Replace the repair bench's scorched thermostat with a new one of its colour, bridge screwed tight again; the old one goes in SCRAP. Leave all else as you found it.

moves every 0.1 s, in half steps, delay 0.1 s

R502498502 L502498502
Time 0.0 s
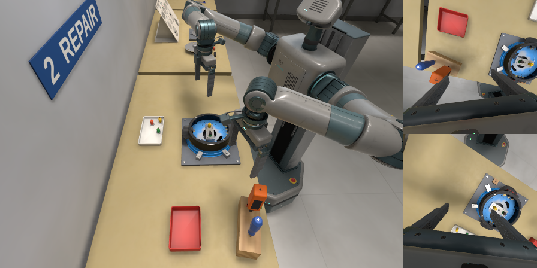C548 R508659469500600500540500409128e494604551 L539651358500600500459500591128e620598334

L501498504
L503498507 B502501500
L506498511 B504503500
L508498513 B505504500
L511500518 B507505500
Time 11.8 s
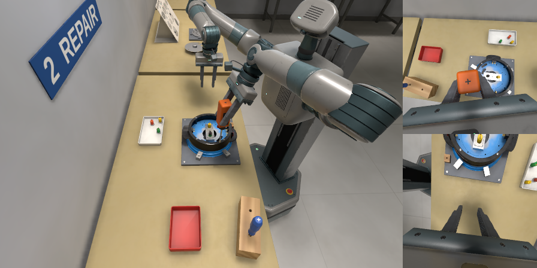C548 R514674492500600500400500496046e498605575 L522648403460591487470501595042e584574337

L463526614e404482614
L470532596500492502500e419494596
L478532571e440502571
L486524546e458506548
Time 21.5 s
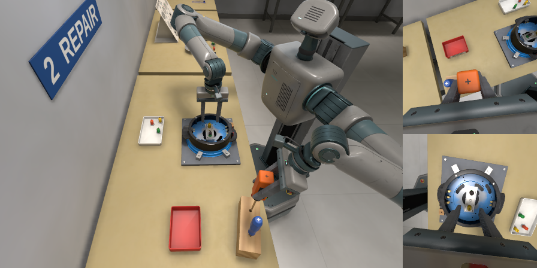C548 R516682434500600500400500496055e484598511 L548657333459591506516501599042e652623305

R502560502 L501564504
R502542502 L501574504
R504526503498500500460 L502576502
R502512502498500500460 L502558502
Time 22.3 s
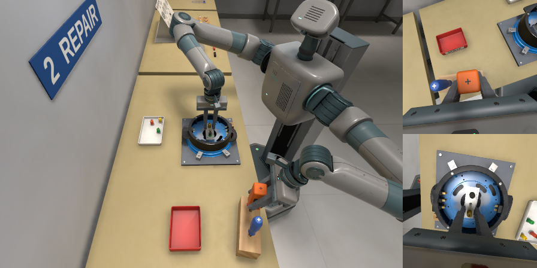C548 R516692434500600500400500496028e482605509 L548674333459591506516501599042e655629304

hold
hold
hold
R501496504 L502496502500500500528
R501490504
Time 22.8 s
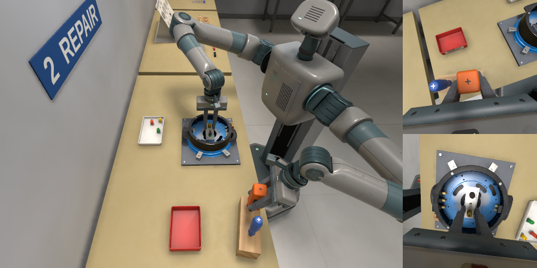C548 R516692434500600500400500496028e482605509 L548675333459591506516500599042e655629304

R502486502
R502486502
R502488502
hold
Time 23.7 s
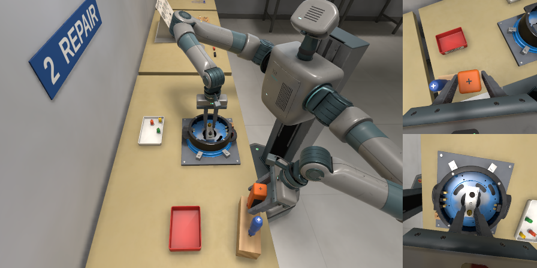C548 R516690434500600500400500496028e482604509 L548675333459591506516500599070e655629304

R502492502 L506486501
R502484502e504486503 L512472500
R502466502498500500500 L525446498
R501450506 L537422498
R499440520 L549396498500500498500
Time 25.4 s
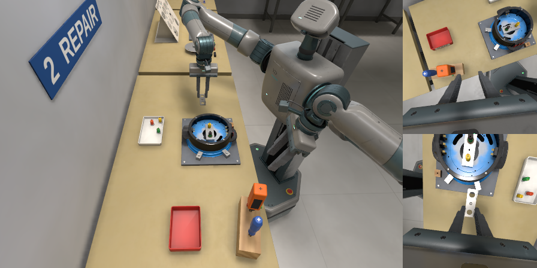C548 R506678478500600499400500496028e491605562 L561649357474596504516501599052e642610306

R489500569 L423556621500502488496e332430535
R494498539 L424558619500500488500e326438547
L422558619500500488496e320450558
L420558619498500488500e319460566
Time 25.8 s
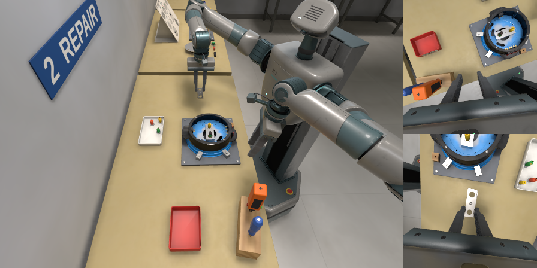C548 R504679491500600499400500496028e497610575 L548658376481598503516501599045e617599310

R502498502 L420558619500500488496e321472578
L421558621500500488500e326484587
L421556621500500488496e333494594
L421556621498500488500e340504601
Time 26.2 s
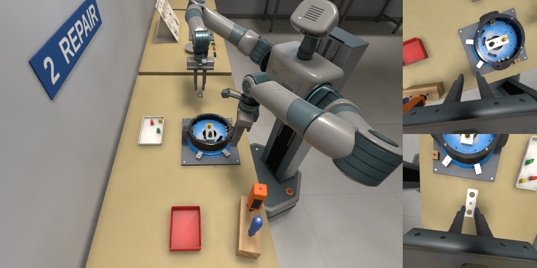C548 R504679491500600500400500496028e497610576 L538666391488599501516501599037e589592321

L422556617498500488497e351512605
L427552610500500490500e368522602
L436546597499500492500e389522593
L451534575501502494500e419522574
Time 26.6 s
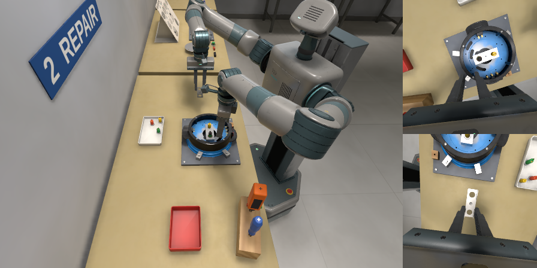C548 R503679492500600500400500496028e497610576 L524676412497600500516501599030e565593338

L465524553501502496500
R504498499 L481514529
hold
hold
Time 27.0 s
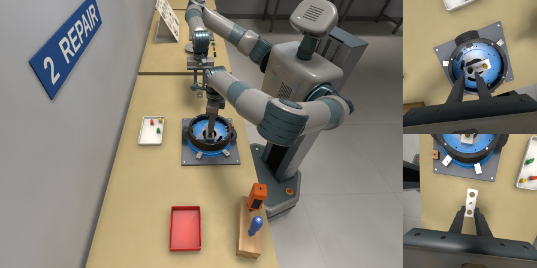C548 R504679492500600500400500496028e497610576 L517681422500600500516500599030e554596348

hold
L502498500
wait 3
L503498496
R503496496 L505498495
hold
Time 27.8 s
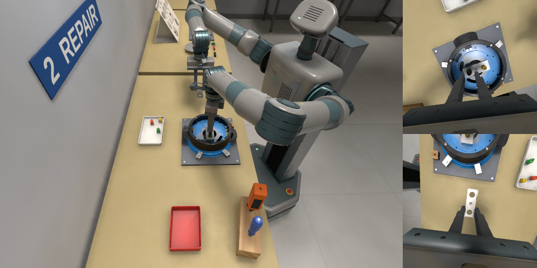C548 R504679492500600500400500496028e497610576 L517681423500600500517500599030e554596348

hold
hold
hold
L502510498
L502520498
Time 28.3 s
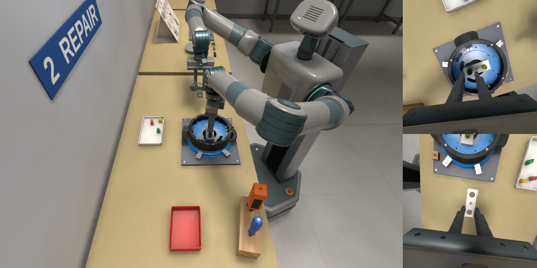C548 R504679491500600500400500496028e497610576 L517681422500600500517500599030e554596348

L502540498
L502552498
L502554500
L502544500500498500500
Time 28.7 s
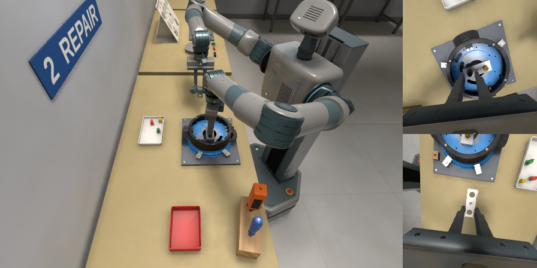C548 R504679491500600500400500496028e497610576 L517686422500600500517500599030e553599348

hold
L502514498
L502504498
L502500498500500500470
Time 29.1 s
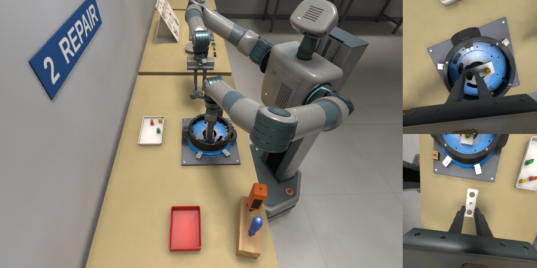C548 R504679491500600500400500496028e497610576 L517692422500600500516500599030e551602348

Le499496504
hold
hold
hold
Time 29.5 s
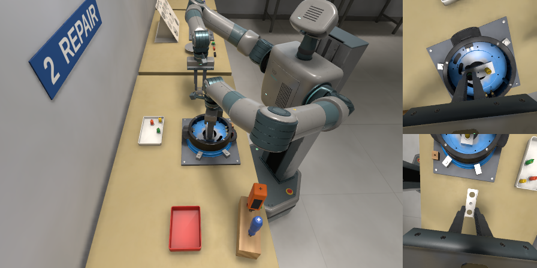C548 R504679491500600500400500496028e497610576 L517692422500600500516500599014e551602348

hold
L502494500
L502488500
L502474500
L502454498
L500434488
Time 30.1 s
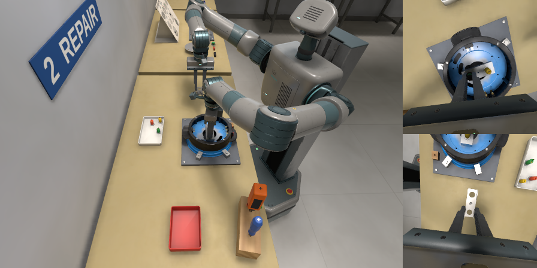C548 R503679491500600500400500496028e497610576 L517692422501600500516500599014e551602348

L499428471
L491436446500498500500
L485448420500496500500e548486453
L479466393500494500500e554500440
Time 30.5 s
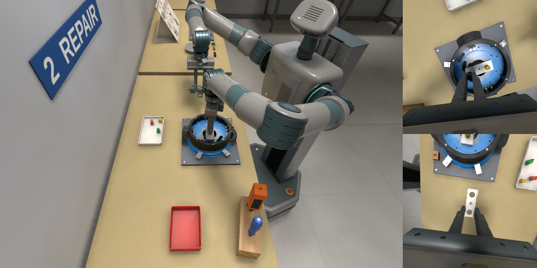C548 R504679491500600499400500496028e497610576 L516681419500600500516500599014e555597345

L474482374500492500500e557512434
L472496362500492500500e558526430
L471508355498490500500e555532434
L469514355498492500500e552534440
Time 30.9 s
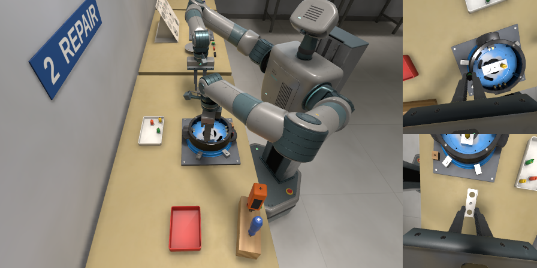C548 R504679491500600500400500496028e497610576 L512678402500600501512499599014e564598335

L471520355498492500500e549536445
L471526355498492502500e545540451
L471528355498490502500e540542456
L469530355498490502500e534538463
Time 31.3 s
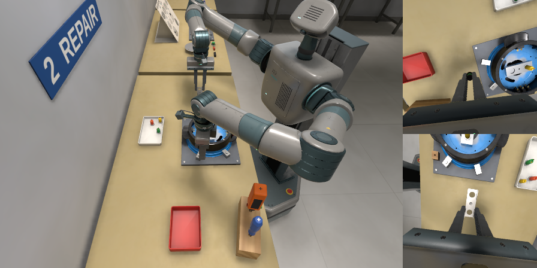C548 R504679491500600500400500496028e497610576 L507680379501600501508499600014e572603326

L469530355e529536468
L471530355500492500500e523538473
L471530357500492502500e516536478
L471530355498490502500
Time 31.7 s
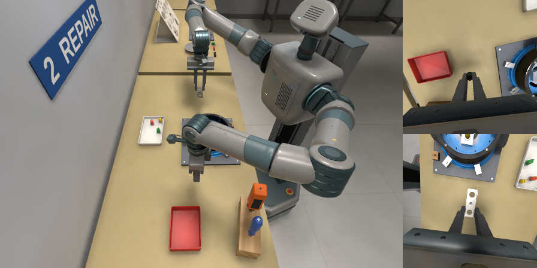C548 R504679491500600500400500496028e497610576 L501685357500600501503499600014e578609321

L471532357498492502500
L472534364498492502500
L474542374498492502500
L478552397
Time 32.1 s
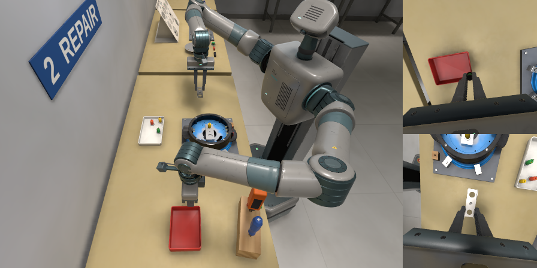C548 R504679491500600500400500496028e497610576 L497690338500600501499499600014e580615318

L482562422498496502500
L490564452
L494560475
L500546490
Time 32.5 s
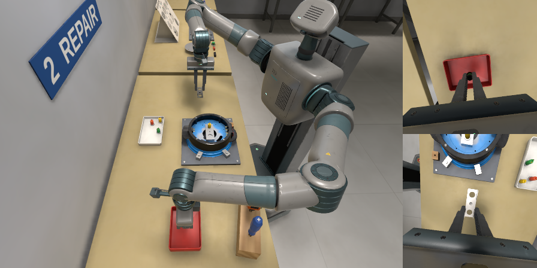C548 R504679491500600500400500496028e497610576 L493699321500600500496500600014e578621317

L501530496500498500513e489514504
L502516500
hold
hold
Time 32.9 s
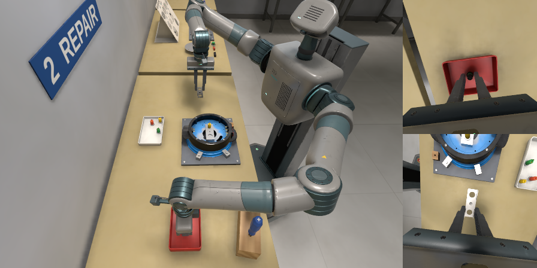C548 R504679491500600500400500496028e497610576 L493706320500600500495500600027e577624317

L502500500
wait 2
L502498500
L502496500
L502486500
L502472502
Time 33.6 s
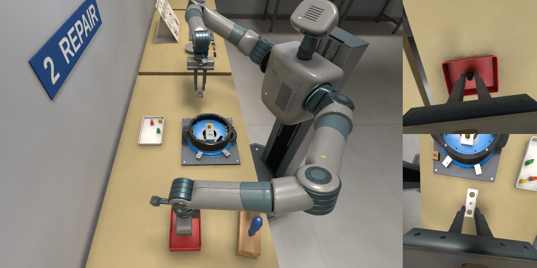C548 R504679491500600500400500496028e497610576 L493706320500600500495500600027e577624318

L499452508
L497438520
L489434543
L481440566
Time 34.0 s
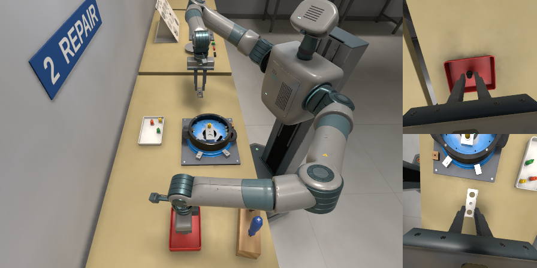C548 R504679491500600500400500496028e497610576 L492701321500600500495500600027e577622318

L470458594
L463476617500502500500e445480542
L458490633e435482550
L455498641
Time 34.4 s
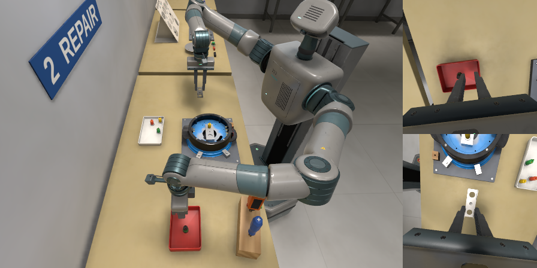C548 R504679491500600500400500496028e497610576 L488693333500600500495500600027e573617321

L454502644
L454502644
L454502644
L456502645
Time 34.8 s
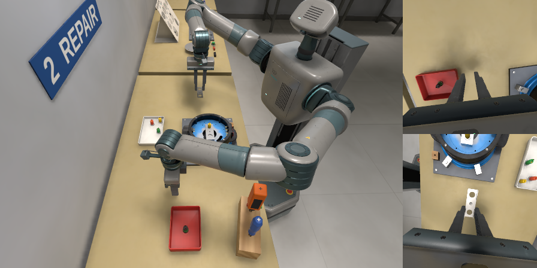C548 R504679491500600500400500496028e497610576 L481693354500600500496500600027e562615330

L456504645e424498583
L454504644
L454502644
L454502643
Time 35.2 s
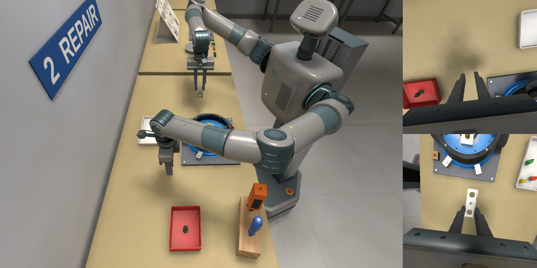C548 R504679491500600500400500496028e497610576 L474694377500600500496500600027e551615342

L456502645
L456502643
L456504645
L456504643500502502500e439512626
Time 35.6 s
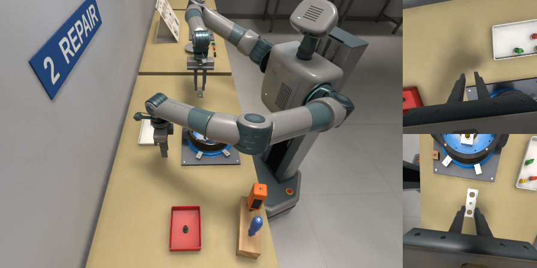C548 R504679491500600500400500496028e497610576 L466695399501600500496500600027e540616358

L454504644
L455502641
L458502631
L465500616
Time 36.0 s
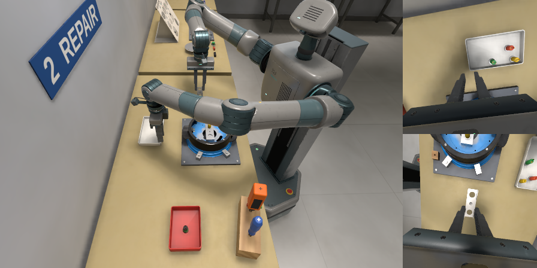C548 R504679491500600500400500496028e497610576 L460696419500600499497501600027e531618377

L475500589
L484500562
L492500535
hold
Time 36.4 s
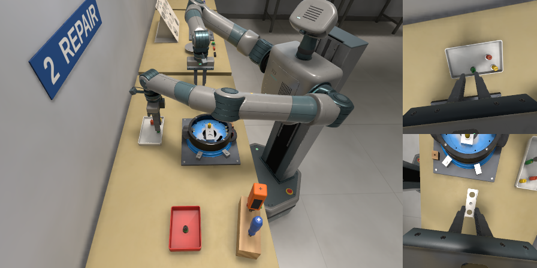C548 R504679491500600500400500496028e497610576 L454696437500600499497501600027e527621393

hold
hold
hold
L502506500
L500518502502500500500
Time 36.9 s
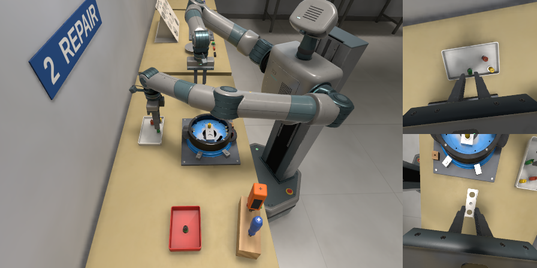C548 R504679491500600500400500496028e497610576 L453696439500600500497500600027e526621396

L500536502
L500548502
L502548500
L502540500
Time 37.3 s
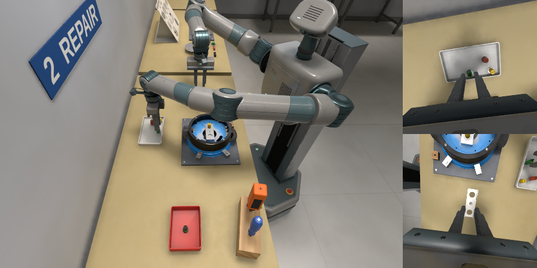C548 R504679491500600500400500496028e497610576 L453701440500600500497500600027e526624396

L502524498
hold
hold
L504500499500498500472
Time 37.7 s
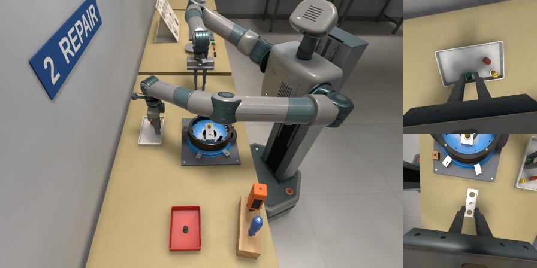C548 R504679491500600500400500496028e497610576 L453706440500600500497500600027e526627396

hold
hold
L502498498500500500500
hold
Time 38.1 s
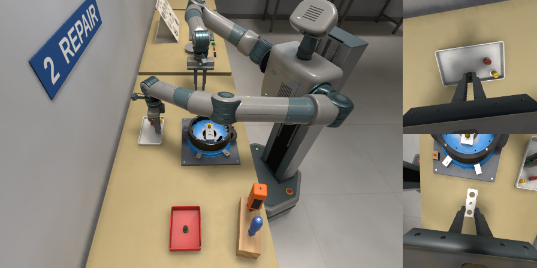C548 R504679491500600500400500496028e497610576 L453706440500600500496500600014e526628396

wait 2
L504488501
L504478499
L512458498
L521442493500502500500
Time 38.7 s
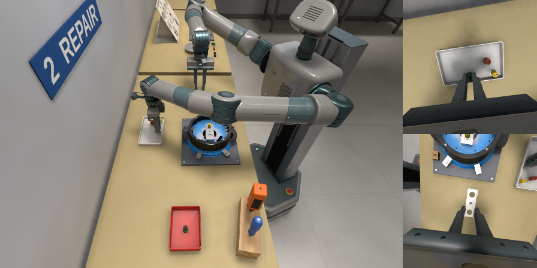C548 R504679491500600500400500496028e497610576 L453705440500600500496500600014e526627396

L542428489500504500500
L564418482500506500500e522430439
L589418474500510500500
L608420469500512498500
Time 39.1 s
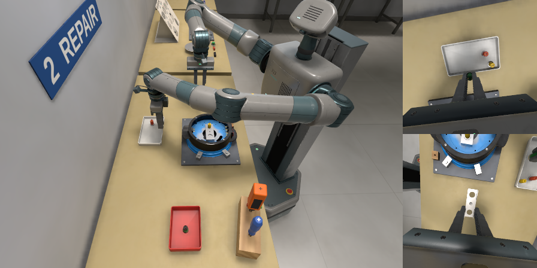C548 R504679491500600499400500496028e497610576 L459694438499600500498500600014e528619390

L621426467500512498500
L627432466500512498500
L633442465500514498500
L638456464500514498500
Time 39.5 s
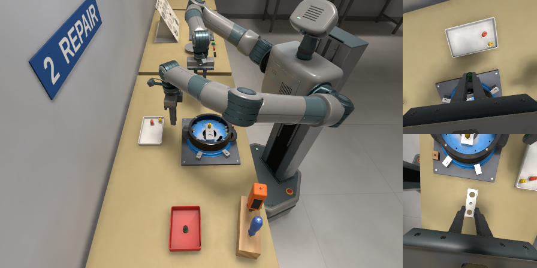C548 R504679491500600499400500496028e497610576 L476683433499600500505500600014e535607374

L642472462500514498500e559460410
L642488460500512498500e559470414
L636508461501512496500e553484422
L625524466501510496500e548494429
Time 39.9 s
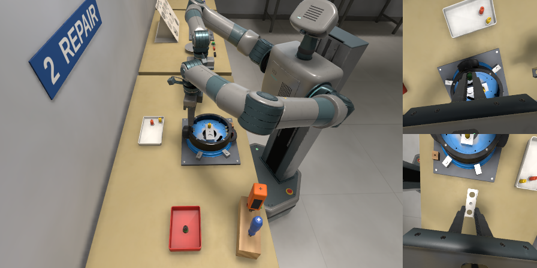C548 R504679491500600499400500496028e497610576 L497679428499600500512500599014e544600360

L606536471e536508443
L585542477500504498500e523516457
L561540486e513518470
L540534490
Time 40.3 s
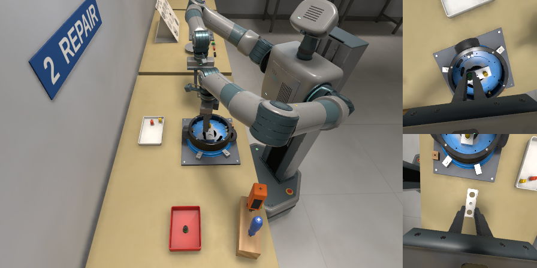C548 R504679491500600500400500496028e497610576 L513684423500600500516500599014e551599350

L523522496
L513510496
hold
hold
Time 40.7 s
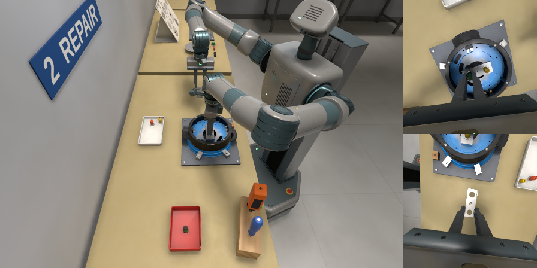C548 R504679491500600500400500496028e497610576 L516688422500600500516500599014e552601348

hold
L502506498
L502516498
L504524499
R502498498 L502528500
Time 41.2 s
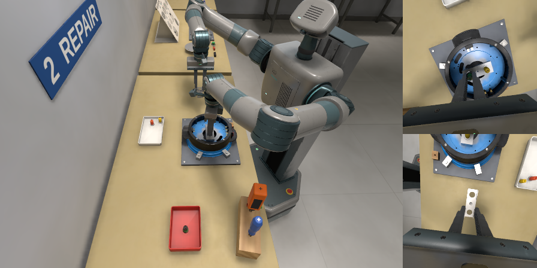C548 R504679491500600500400500496028e497610576 L516689422500600500516500599014e552602347

L502524500
L502522500
hold
hold
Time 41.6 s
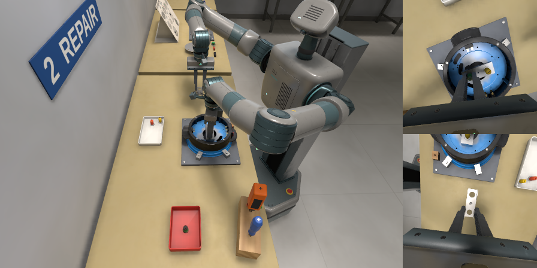C548 R504679491500600500400500496028e497610576 L516692422500600500516500599014e551604347

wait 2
L502506498
L502498498
L502496498
hold
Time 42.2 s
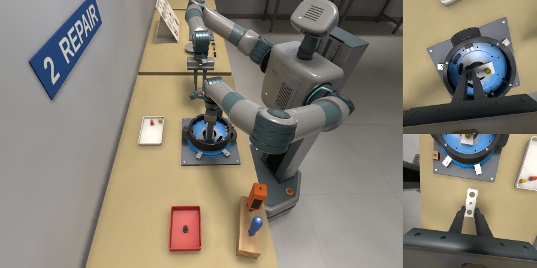C548 R504679491500600500400500496028e497610576 L516692422500600500516500599014e551604347

hold
hold
L502496500500500500515
hold
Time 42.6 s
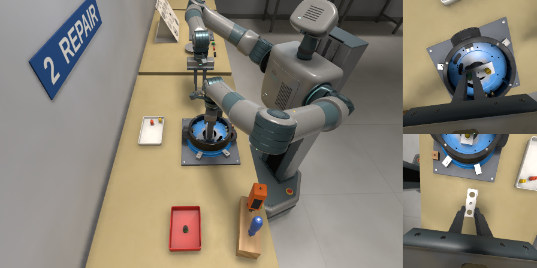C548 R504679491500600500400500496028e497610576 L516692422500600500516500599014e551604347

hold
hold
L502492498
L502482498
L505464495e513478496
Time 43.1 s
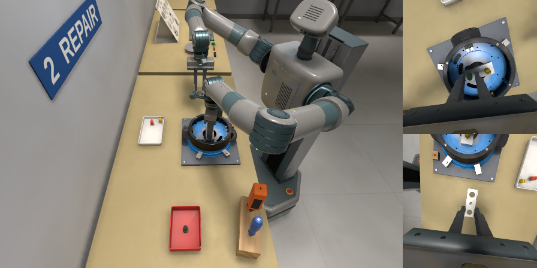C548 R504679491500600500400500496028e497610576 L516692422500600500516500599029e551604347

L508442489502500502500e524466490
L515422472501500504504e543456475
L524410451501502506500e562454457
L536408427500500510504
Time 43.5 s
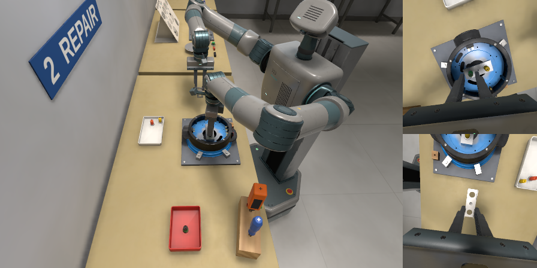C548 R504679491500600500400500496028e497610576 L517684421499600501516499599033e554599346

L548414404502500512500
L555420387502500514504
L560426380502500514500e640490399
R505498493 L563428377502500514504e650498403
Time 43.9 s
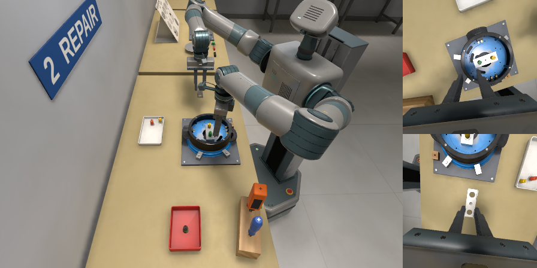C548 R504679491500600499400500496028e497610576 L523671408493600502516500599041e569593334

R507498479 L563430377502500514500e655506410
R514498454 L563430377501500516504e657518418
R519498422 L561430374501500516500e658528427
R526498393 L561430374501500516504e658534437
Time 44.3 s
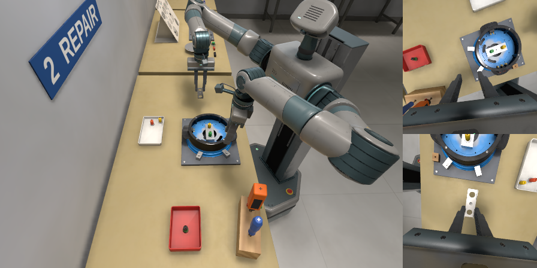C548 R504679489500600499400500496028e496609573 L532660389485599503516499599049e593593319

R530500369e448456350 L561430374502500514500e655542446
R534500356e452458332 L561428374502500514504e649546457
R537500350e462462326 L561428374502500514500e641552466
R537500350e470472325 L561432376501500516504e636556476
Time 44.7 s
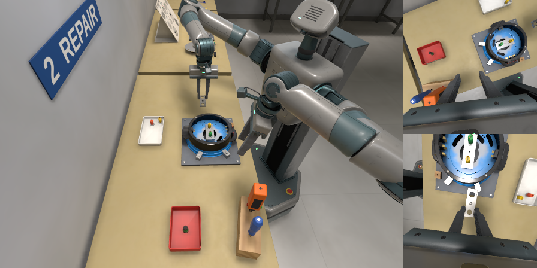C548 R508679471500600500400500496028e488602552 L541649369476597505516499599057e618599310

R536502352e481480329 L562442378501500516500
R535506362e489488342 L560464382501500516504
R530514377 L557492388502500514500
R524520405 L551522397502500514504
